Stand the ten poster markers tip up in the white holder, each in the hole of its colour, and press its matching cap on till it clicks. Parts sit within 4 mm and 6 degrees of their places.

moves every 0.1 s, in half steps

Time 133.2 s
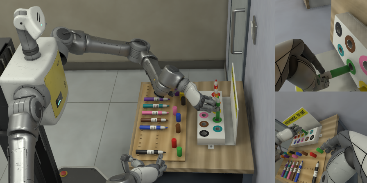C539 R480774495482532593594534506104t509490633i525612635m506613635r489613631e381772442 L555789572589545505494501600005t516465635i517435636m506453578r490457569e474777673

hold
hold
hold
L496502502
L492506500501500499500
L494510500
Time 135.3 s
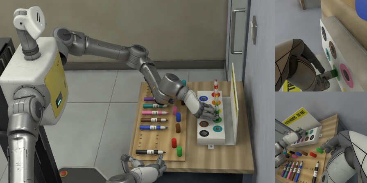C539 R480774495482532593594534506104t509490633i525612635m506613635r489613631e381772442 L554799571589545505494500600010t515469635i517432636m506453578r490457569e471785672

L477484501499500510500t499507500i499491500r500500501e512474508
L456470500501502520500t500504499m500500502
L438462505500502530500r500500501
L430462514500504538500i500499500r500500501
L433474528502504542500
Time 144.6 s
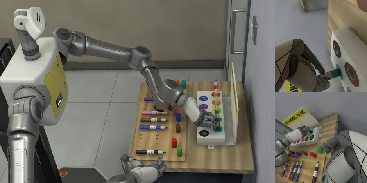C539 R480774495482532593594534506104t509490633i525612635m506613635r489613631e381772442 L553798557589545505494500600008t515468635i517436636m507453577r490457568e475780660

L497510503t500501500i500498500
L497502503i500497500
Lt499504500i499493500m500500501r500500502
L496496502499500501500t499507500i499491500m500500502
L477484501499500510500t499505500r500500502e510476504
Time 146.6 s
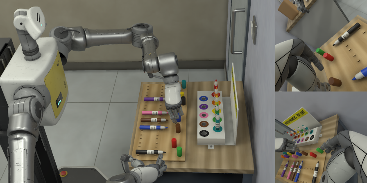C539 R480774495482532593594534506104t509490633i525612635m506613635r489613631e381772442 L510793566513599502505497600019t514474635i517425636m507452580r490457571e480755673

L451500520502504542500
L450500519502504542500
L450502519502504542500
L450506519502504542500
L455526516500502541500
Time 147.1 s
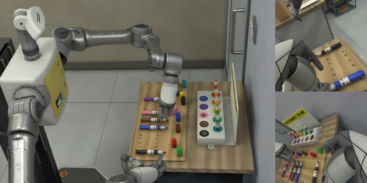C539 R480774495482532593594534506104t509490633i525612635m506613635r489613631e381772442 L496794571477597503509499600019t514474635i517425636m507453580r490457571e480758674

L462546514500502538500
L472558509501502531500
L482554505501502523500
L489534503
hold
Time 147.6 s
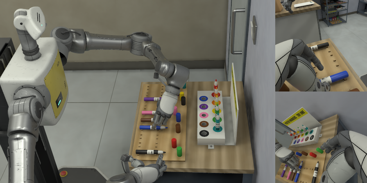C539 R480774495482532593594534506104t509490633i525612635m506613635r489613631e381772442 L489806572455589504511501599019t514474635i517425636m507453580r490457571e477767673

L497500503500500500500
hold
L499498501
L499500501t501496500i500502500
L499512501t501493500i500505500
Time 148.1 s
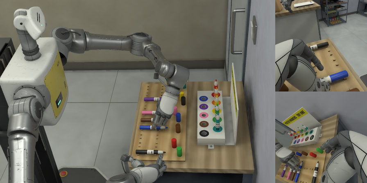C539 R480774495482532593594534506104t509490633i525612635m506613635r489613631e381772442 L489806572455589504511501599016t515472635i517426636m507453580r490457571e477768673

L500526500503500500500i500505500
L500528500t501494500i500506500
L500522503t501495500i500506500
L499512504t501495500i500506500
Lt501495500i501506500
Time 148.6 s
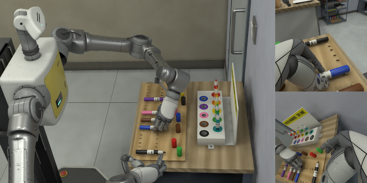C539 R480774495482532593594534506104t509490633i525612635m506613635r489613631e381772442 L490812572455589505511499599005t516464635i517434636m507453580r490457571e477770672

Lt500497499i500503499m500500499
Lm500500498r500500499
Lr500500498
Lm500501498
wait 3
L499490501500500497500e504488498
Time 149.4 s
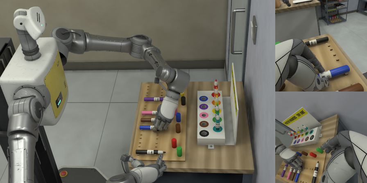C539 R480774495482532593594534506104t509490633i525612635m506613635r489613631e381772442 L490812572455589505511499599005t516464635i517434636m507453578r490457569e477770672

L497480503498500496500
L496466502500500492500
L496458502500500489500
L500446503499498483500
L505440510498498479500
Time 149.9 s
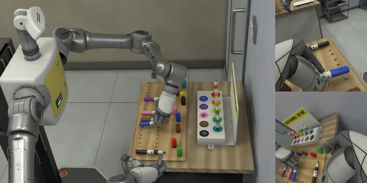C539 R480774495482532593594534506104t509490633i525612635m506613635r489613631e381772442 L490804572463593505510499599005t516464635i517434636m507453578r490457569e478764674

L515442519499498472500
L525450529499498466500
L531456531497496462500
L534460534497496462500
L534462534499496460500
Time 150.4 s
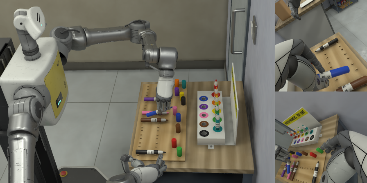C539 R480774495482532593594534506104t509490633i525612635m506613635r489613631e381772442 L497792578488599503507498600005t516464635i517434636m507453578r490457569e477755683

L534462534499498460500
L534464534499498460500
L534466534500496462500
L535472536499496460500
L537480537499496460500
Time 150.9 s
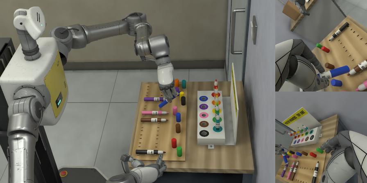C539 R480774495482532593594534506104t509490633i525612635m506613635r489613631e381772442 L509783587526596502503497600005t516464635i517434636m507453578r490457569e473751693

L538488538499498460500
L541494538499498460500
L541500538499496460500
L541504538499496460500t499498499m500500499r500499499
L541506538499496460500
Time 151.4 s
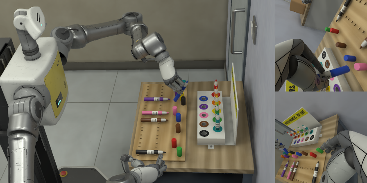C539 R480774495482532593594534506104t509490633i525612635m506613635r489613631e381772442 L521781596557582502499498600005t516465634i517434636m507453578r490456569e468755702

L542506540499496460500
L547508538499496460500
L554512536500496459500
L565520533500496459500
L569526529497496462500
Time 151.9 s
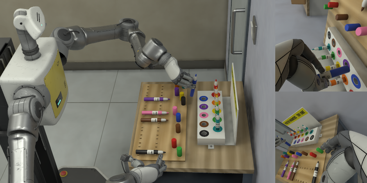C539 R480774495482532593594534506104t509490633i525612635m506613635r489613631e381772442 L536783605582558504495500600005t516465634i517434636m507453577r490456568e461768707

L556536522499498472500
L536540514499498480500
L516526507
hold
L499498501500500497500
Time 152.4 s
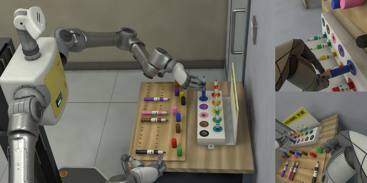C539 R480774495482532593594534506104t509490633i525612635m506613635r489613631e381772442 L545789608589545505494501600005t516465634i517434636m507453577r490456568e457779705

hold
hold
L499504504
L497508506497500500500
L497512506
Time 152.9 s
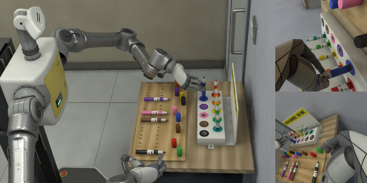C539 R480774495482532593594534506104t509490633i525612635m506613635r489613631e381772442 L545790608589545504494501600005t516465634i517434636m507453577r490456568e456780706

L497512503
L499520501500500500500
L499524501
L499518501t500499500
hold
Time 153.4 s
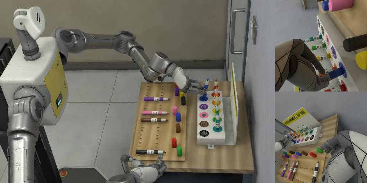C539 R480774495482532593594534506104t509490633i525612635m506613635r489613631e381772442 L545795608589545504494502600002t516463634i517436635m507453577r490456568e455783705

hold
Lt500501500m500500503r500501503
Lt500497501i500504501
hold
Lt500498500
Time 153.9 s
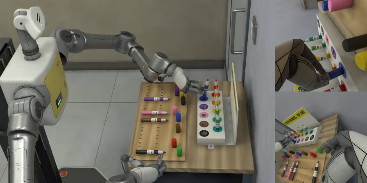C539 R480774495482532593594534506104t509490633i525612635m506613635r489613631e381772442 L545795608589545504494502600000t517461635i517438637m507453580r490457571e455783705

L497504503501500496500t499505499i499494498
L494512503502500486500t498510499i499489498
L492518500502500480500t498513499i499485498
L489518500503500479500t499509500i500490500
L490518502502500483500t500504500i500496501
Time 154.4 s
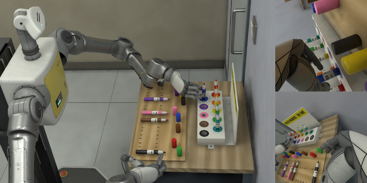C539 R480774495482532593594534506104t509490633i525612635m506613635r489613631e381772442 L543798608594533505494500600019t515474634i517424635m507453580r490457571e451791703

L490520499501500490500
L493516502
L496508502t500499500
hold
L497500500
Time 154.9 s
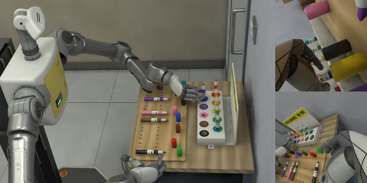C539 R480774495482532593594534506104t509490633i525612635m506613635r489613631e381772442 L542801608595530505494500600019t515474634i517424635m507453580r490457571e447797702

L483490501500500506500
L462474500499502516500
L445462501500502527500
L438460502500502535500
L442470506501502540500e532402533
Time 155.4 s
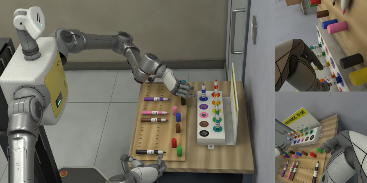C539 R480774495482532593594534506104t509490633i525612635m506613635r489613631e381772442 L531795608588548504496499600019t515474634i516424635m507453580r490457571e451786708

L454482512502504542500e527404530
L464490515503504544500
L467492515500504544500
L468492514500504544500
L471492514500502544500
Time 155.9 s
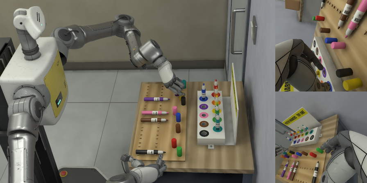C539 R480774495482532593594534506104t509490633i525612635m506613635r489613631e381772442 L522794610568574502499497600019t515474634i516424635m507453580r490457571e456764714

L471492514502502542500
L472494515502504542500
L472494515502504542500
L474494514500502544500
L472494512500502544500
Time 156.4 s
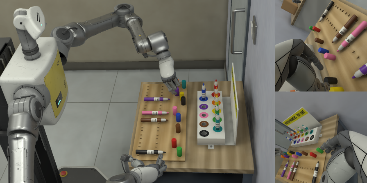C539 R480774495482532593594534506104t509490633i525612635m506613635r489613631e381772442 L513794614534594502503496600019t515474634i516424635m507453580r490457571e458750715

L474494514500504544500
L474496514502504542500
L474496514502502542500
L472496512502502542500
L471496514500504541500
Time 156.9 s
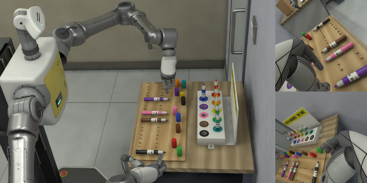C539 R480774495482532593594534506104t509490633i525612635m506613635r489613631e381772442 L505794617498600503507497600019t515474634i516424635m507453580r490457571e461746713

L471498514500504541500
L471500514502502542500
L472514512502502542500
L474536511501504540500
L476554508501502534500
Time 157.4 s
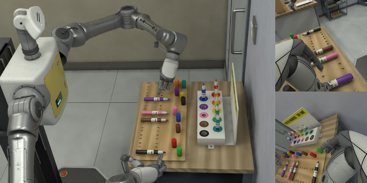C539 R480774495482532593594534506104t509490633i525612635m506613635r489613631e381772442 L497799620464593504511500599019t515474634i517424635m507453580r490457571e464749709

L480560506501502525500
L487544505499502516500
L493520502
hold
hold
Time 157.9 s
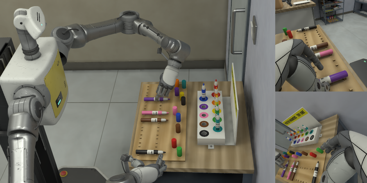C539 R480774495482532593594534506104t509490633i525612635m506613635r489613631e381772442 L494806620455589504511501599019t515474634i516424635m507453580r490457571e464756707

L499502501t500501500
L500514503503498500500t501497500i500504500e503498497
L502528504t501496500i500505500
L502528504i500505500
L499520501t501497500i500505500
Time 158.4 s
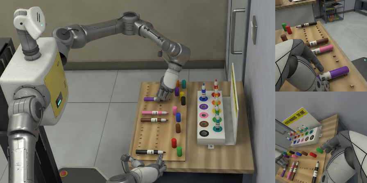C539 R480774495482532593594534506104t509490633i525612635m506613635r489613631e381772442 L495810620455589505511500599013t515470634i517429636m507453580r490457571e465757706

L499510501t500497501i500505500
Li500506500
Lt500496500i500506500
Lt501494500i500501500
Lt501494499i500500499
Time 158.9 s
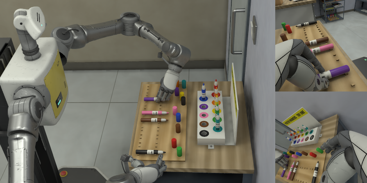C539 R480774495482532593594534506104t509490633i525612635m506613635r489613631e381772442 L495812620455589505511500599005t516465635i517433636m507453580r490457571e465757706

Lt500499500i501504499
Lt500499499i501507499m500500499r500500499
Li501506499m500500498r500500498
hold
Lm500500498
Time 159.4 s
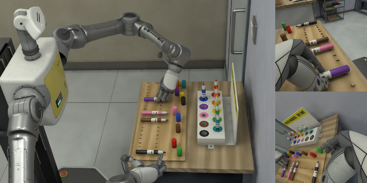C539 R480774495482532593594534506104t509490633i525612635m506613635r489613631e381772442 L495812620455589505511500599005t516465634i517435636m507453578r490457569e465757706

Lr500500499
L497492503500500497500
L497482503500500494500
L497468503500500492500
L496456502500500489500
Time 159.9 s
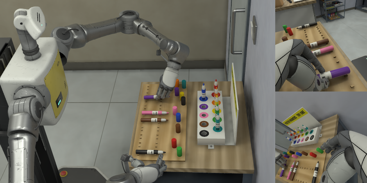C539 R480774495482532593594534506104t509490633i525612635m506613635r489613631e381772442 L495808620459591505510499599006t516466634i517435636m507453577r490457569e464755707

L499446499501498484500
L503440497501498479500
L514442491499498472500
L521452487497498465500
L526458481497496462500e499468504
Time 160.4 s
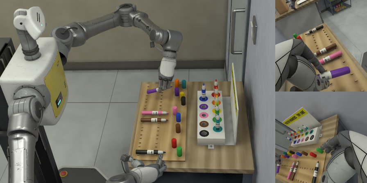C539 R480774495482532593594534506104t509490633i525612635m506613635r489613631e381772442 L499795618482598504508497600006t516466634i517435636m507453577r490457569e462747711

L526460481497496462500
L529460481497496462500
L528464482499496460500
L529466481499496460500
L529468481499498460500
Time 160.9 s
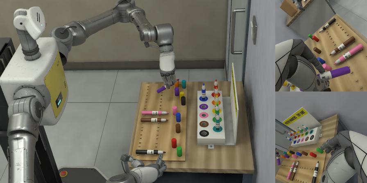C539 R480774495482532593594534506104t509490633i525612635m506613635r489613631e381772442 L509785612515599503504496600006t516466634i517435636m507453577r490457569e462741712

L529472481497498459500
L530478479497496459500
L532488478499496460500
L532496478499498460500
L533502479499498460500
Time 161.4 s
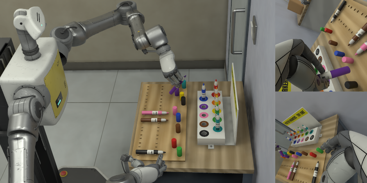C539 R480774495482532593594534506104t509490633i525612635m506613635r489613631e381772442 L519781606548588503500497600006t516466634i517435636m507453577r490457569e463744710

L535504478497496459500
L535506478497496459500
L536506476497496459500
L540510477499496460500
L547514476500496459500
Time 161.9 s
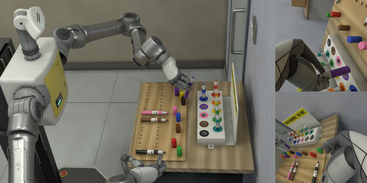C539 R480774495482532593594534506104t509490633i525612635m506613635r489613631e381772442 L530782599575567504496499600006t516466634i517435636m507453577r490457569e465758705

L559520475498498458500
L563528477499498460500
L550538484499498469500
L531542490499498480500
L514528497
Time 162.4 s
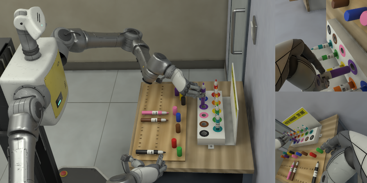C539 R480774495482532593594534506104t509490633i525612635m506613635r489613631e381772442 L543789594589546505494501600006t516466634i517435636m507453577r490457569e464776697

L504512501
L500500503500500497500
hold
hold
hold
hold
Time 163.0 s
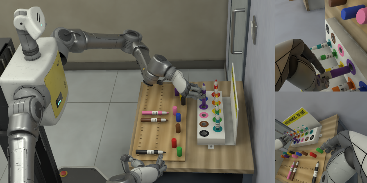C539 R480774495482532593594534506104t509490633i525612635m506613635r489613631e381772442 L543789594589545504495501600006t516466634i517435636m507453577r490457569e464778696

L496502502497500500500
L497506500
L497510500497500500500
L499512501
L497520503
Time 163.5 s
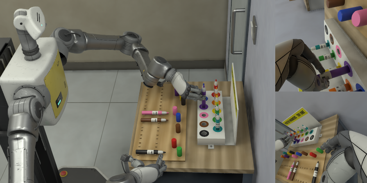C539 R480774495482532593594534506104t509490633i525612635m506613635r489613631e381772442 L543792594589545504494503600006t516466634i517435636m507453577r490457569e463780696

L497524503
L497518500
L499506501
hold
hold
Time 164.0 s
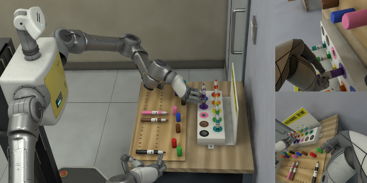C539 R480774495482532593594534506104t509490633i525612635m506613635r489613631e381772442 L543795594589545504495503600006t516466634i517435636m507453577r490457569e462783696

L497508503497500500500i500503500
L497516503t500499500i500501500
L497520503t500501500i500500499
L499514501i500499499
L497508500t500501500
